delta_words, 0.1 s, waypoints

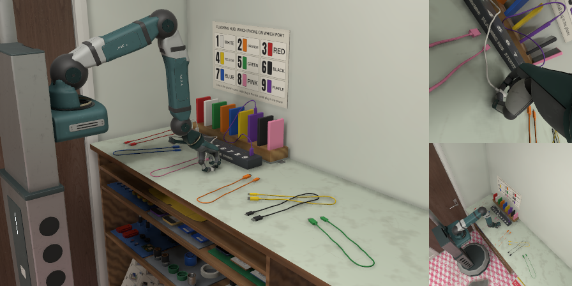R -17 736 1861, 15 98 -12, 75 -3 67, 0, tips 17 36 105, 19 55 107, 6 45 65. Base. Camera 732, 0 32 95, 100 1 0

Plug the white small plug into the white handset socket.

R left 1 down 1 tipaway 2 cw 4 tipleft 3t500501500i500499500m500500500 B500500500
